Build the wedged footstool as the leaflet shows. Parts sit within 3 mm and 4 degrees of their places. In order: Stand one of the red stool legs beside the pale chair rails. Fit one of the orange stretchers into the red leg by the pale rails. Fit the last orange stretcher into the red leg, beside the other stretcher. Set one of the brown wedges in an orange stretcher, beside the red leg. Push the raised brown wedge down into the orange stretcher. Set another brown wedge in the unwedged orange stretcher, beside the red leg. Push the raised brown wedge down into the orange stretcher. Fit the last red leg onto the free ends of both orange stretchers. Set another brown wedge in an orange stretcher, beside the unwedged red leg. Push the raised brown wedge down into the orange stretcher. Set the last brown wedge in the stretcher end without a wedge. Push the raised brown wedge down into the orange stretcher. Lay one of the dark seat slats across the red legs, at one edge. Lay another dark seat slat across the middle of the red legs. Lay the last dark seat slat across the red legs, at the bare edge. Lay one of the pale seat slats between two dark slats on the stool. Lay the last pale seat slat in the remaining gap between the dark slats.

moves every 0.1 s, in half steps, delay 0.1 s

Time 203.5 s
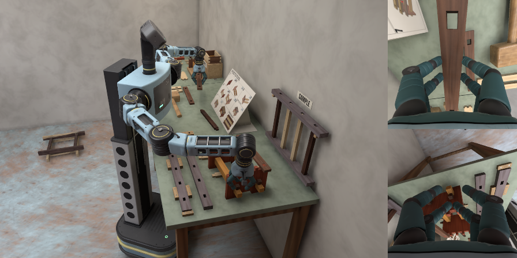C532 R545701476501598522400500504035t518475631i519525631m481508631r481492631e470653482 L511704749500600501400500508029t519522630i519477631m481477631r481522630e443642712

L518368384498546500500e479476487
L518372382498546502500e491476493
L520376378498548502500e502480498
L521386370498550502500
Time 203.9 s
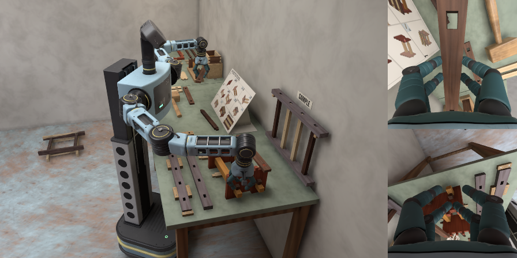C532 R545701475501598522400500504035t518475631i519525631m481508631r481492631e470653482 L514684731500600501405500532029t519522630i519477631m481477631r481522630e441638711

L520396362498554500500
L524412352498558500500
L523428344498562500500e543474511
L525448338498564500500e559480516
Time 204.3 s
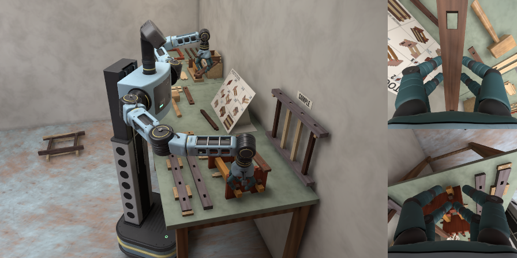C532 R545701475501598522400500504035t518475631i519525631m481508631r481492631e470653482 L518670712500600501416500554029t519522630i519477631m481477631r481522630e445635712

L526464334498566500500e580492522
L528478330496568500500e602502527
L528488328496568500500e626510527
L528496328496568500500e654516519
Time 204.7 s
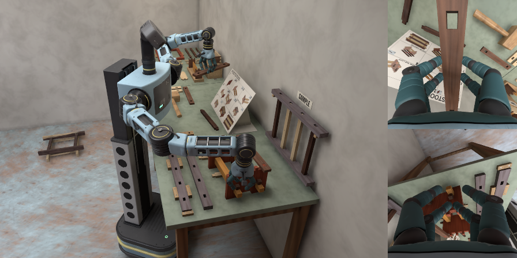C532 R545701475501598522400500504035t518475631i519525631m481508631r481492631e470653481 L523665687500600501440499580029t519522630i519477631m481477631r481522630e458634715

L526500334496566500500e675530508
L519500368496552500500t499473488i500543474m500543473
L512500407496536500500
L506500439496524500500
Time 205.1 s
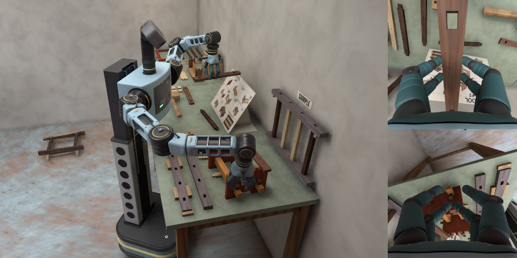C532 R545701475501598522400500504035t518475631i519525631m481508631r481492631e470653481 L527665664500600501468499595029t519522630i519477631m481477631r481522630e482638716

L501498456498518500500
L501498464498514500500
L504498466498514500500
L506500466496512500500
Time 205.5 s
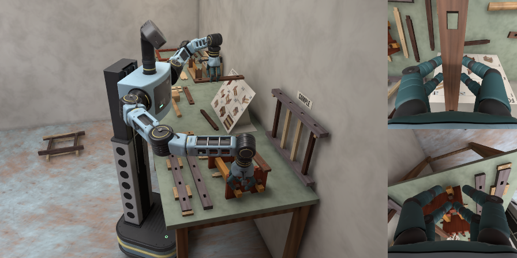C532 R545701475501598522400500504035t518475631i519525631m481508631r481492631e470653481 L528664656500600500477500597029t518522630i519477630m481477631r481522630e491642714

L506500466498514500500
L504500466500514498500e555524478
Re500498502 L503498464500514498500e551510478
Re502498500 L509498433500526498500e575498459
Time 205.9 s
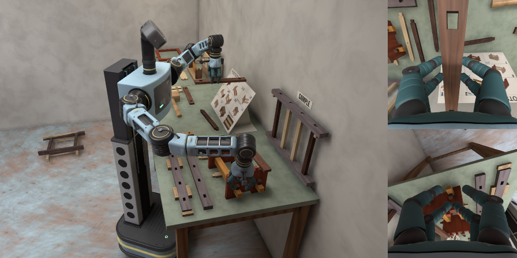C532 R545701475501598522400500504035t518475631i519525631m481508631r481492631e470653481 L529665651500600500485500599029t518522630i519477630m481477631r481522630e499645711

L517498395500542500500e609490430
L524498358502556500500e632472403
L529500338502564500500e626452385
L528506330500566498500e606434376
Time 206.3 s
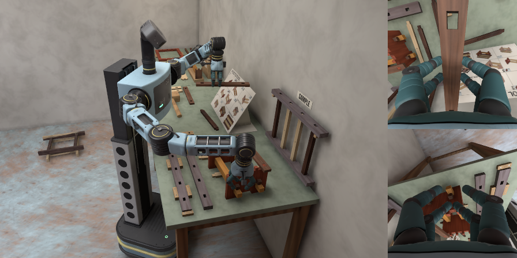C532 R545701475501598522400500504035t518475631i519525631m481508631r481492631e470652481 L532665635499600500506500600029t518522630i519477630m481477631r481522630e517642699

L526514330498566498500e583424374
L524524334498566496500e571438371
L527534336498566496500e563456363
L527546338498566498500
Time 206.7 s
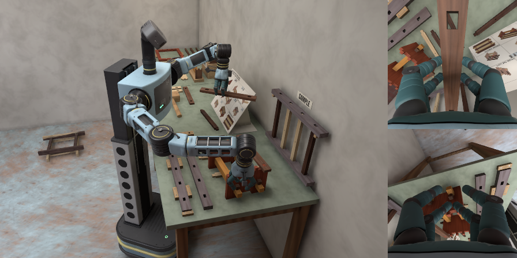C532 R545701475501598522400500504035t518475631i519525631m481508631r481492631e470652481 L537668606499600501544499590029t518522630i519477630m481477631r481522630e530632679

L527558340496564498500
L527568342496562498500
L525576346496560498500
L523580348496560498500t501474488m500544472
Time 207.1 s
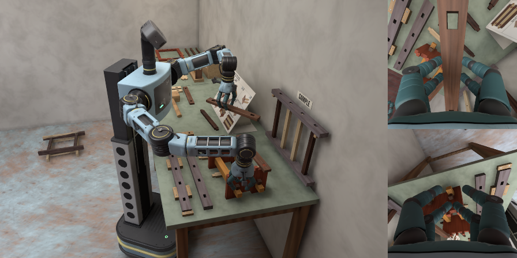C532 R545701475501598522400500504035t518475631i519525631m481508631r481492631e469653481 L542676585499600502568499573029t518522630i519477630m481477631r481522630e536633657

L522584350496560500500
L522586354496558500500
L522586362496556500500
L518586386496546498500
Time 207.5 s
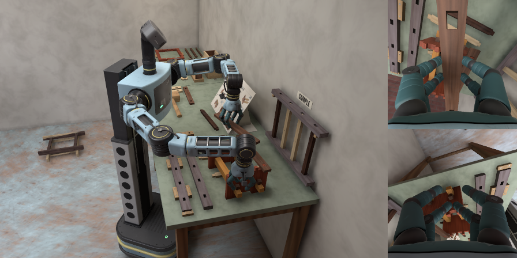C532 R545701475501598522400500504035t518475631i519525631m481508631r481492631e469653481 L546689562499600502588500548029t519522630i519477631m481477631r481522630e536639634

L512584417496534498500
L504576450494522498500
L502564476
L499544490
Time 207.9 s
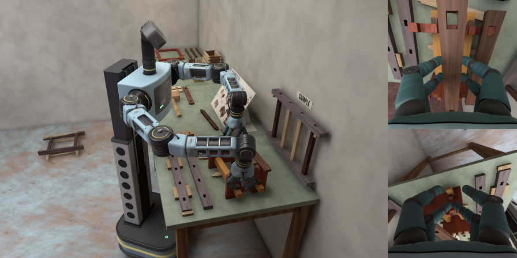C532 R545701475501598522400500504035t518475631i519525631m481508631r481492631e469653481 L548701548500600501595500531029t519522630i519477631m481477631r481522630e533645623

hold
L498510500
hold
hold
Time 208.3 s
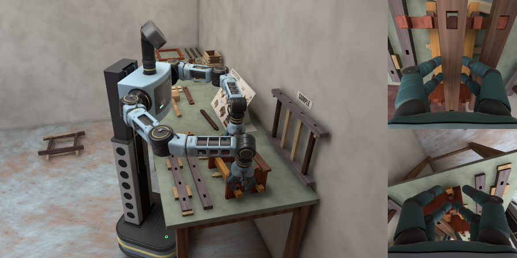C532 R545701475501598522400500504035t518475631i519525631m481508631r481492631e469653481 L548706547500600500595500530029t519522630i519477631m481477631r481522630e533647623

L498500504500500500500
hold
hold
L498498502t499474489
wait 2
L498500502498500502500
L500506504494502504500
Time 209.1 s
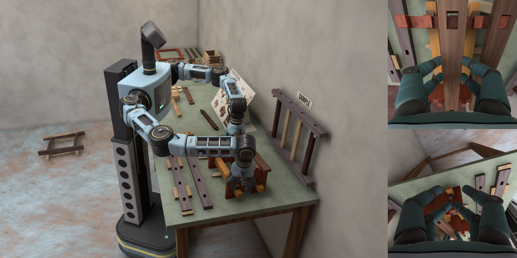C532 R545701475501598522400500504035t518475631i519525631m481508631r481492631e469653481 L548706547500600500595500530029t519522630i519477630m481477631r481522630e533647623

L500508504494502506500
L500510504
L500512504498500502500
L498518502
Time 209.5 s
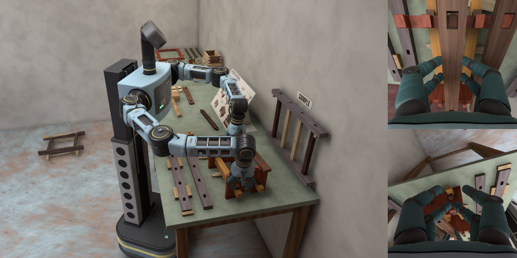C532 R545701475501598522400500504035t518475631i519525631m481508631r481492631e469653481 L548707547497600498596503529029t519522630i519477630m481477631r481522630e534648623

L498520502
L498522502
L498518502
hold
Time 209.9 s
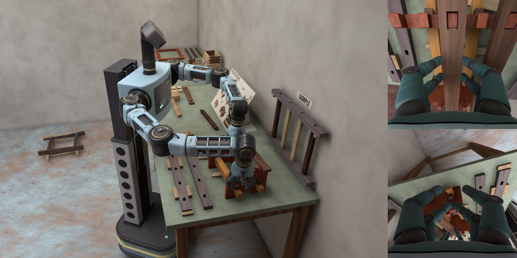C532 R545701475501598522400500504035t518475631i519525631m481508631r481492631e469653481 L548711547497600498595503530029t519522630i519477630m481477630r481522630e534650623

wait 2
Lt500484494i500528487m500529486r500473488
L498500502t500497500i500505499m500505499r500495499
L498498502t500502500i500498500m500498500r500502500
L498492502t500503500i500496500m500496500r500503500
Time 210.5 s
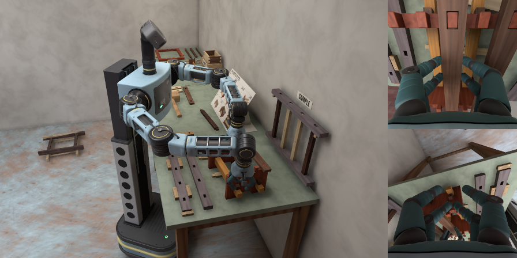C532 R545701475501598522400500504035t518475631i519525631m481508631r481492631e470653481 L548711547497600498595503530032t519524630i519475631m481475631r481524631e533650623

L498472502t500508500i500493500m500493500r500508500
L498446506t500510500i500492500m500492500r500510500
L498418524500492500500t500507501r500507500
L495404548500482500500t500503501
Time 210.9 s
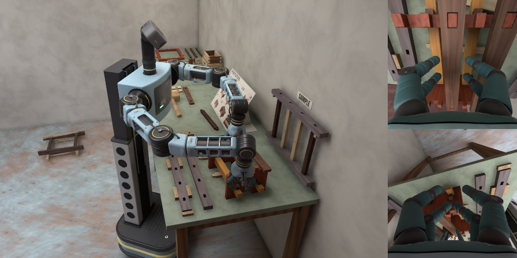C532 R545701475501598522400500504035t518475631i519525631m481508631r481492631e469653481 L548703548497600498595503531050t519534631i519467631m481467631r481533631e534647624

L492426591500466500500i500499500
L491462631500452500500
L489496659502442500500
L488514673502436502500
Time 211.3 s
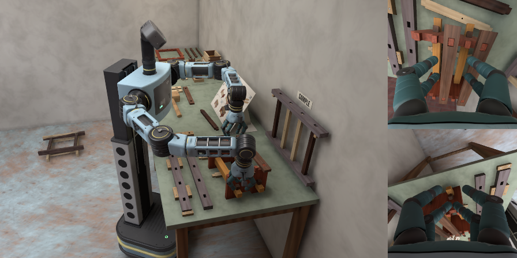C532 R545701475501597522400500504035t518475631i519525631m481508631r481492631e470653481 L548697564499600497587503550051t519534631i519467631m481466631r481533631e538643642

L484520678502434502500
L480524678502434502500
L478524678502434502500
L478524678502434502500e443506660
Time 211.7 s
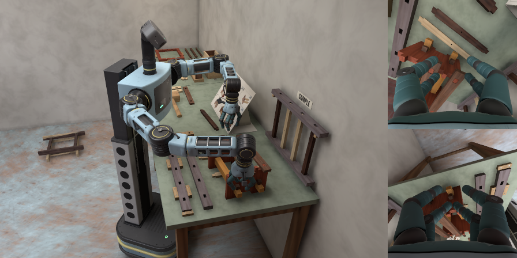C532 R545701475501598522400500504035t518475631i519525631m481508631r481492631e469653481 L546700590500600496565503576051t519534631i519467631m481466631r481533631e536644668

L476524676502432502500
L474524676502432502500
L472524674502432502500
L470524675502434502500
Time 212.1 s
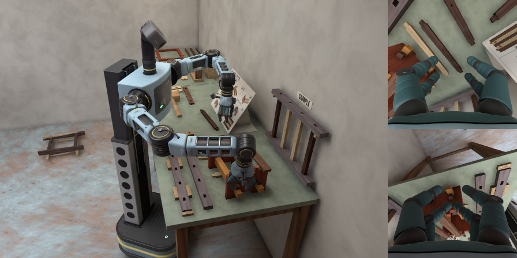C532 R545701475501598522400500504035t518475631i519525631m481508631r481492631e470653481 L543703617501600496534503594051t519534631i519467631m481466631r481533631e523646693

L466524675502434504500
L464524675504434504500
L462524673504434504500
L460524673504434502500
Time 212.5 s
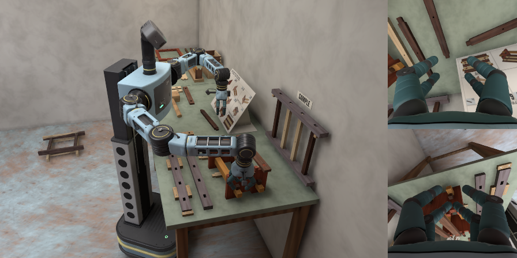C532 R545701475501598522400500504035t518475631i519525631m481508631r481492631e470653481 L538707644501600497500503600051t519534631i519467631m481466631r481533631e499649712

L456524672504434502500e319514549
L454524672504434502500e320512531
L450522672502434502500e326508510
L448524670502434502500e337504495
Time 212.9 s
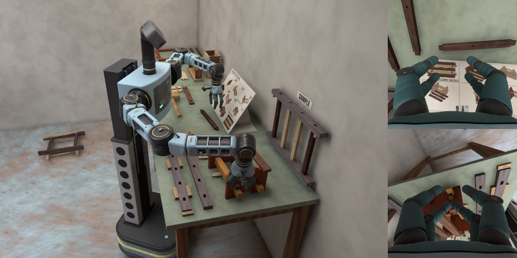C532 R545701475501598522400500504035t518475631i519525631m481508631r481492631e470653481 L532711670501600497466503594051t519534631i519467631m481466631r481533631e471651718

L446524670502434502500e356504482
L444522668504434502500e374504475
L440522669504436502500
L438522669504436502500
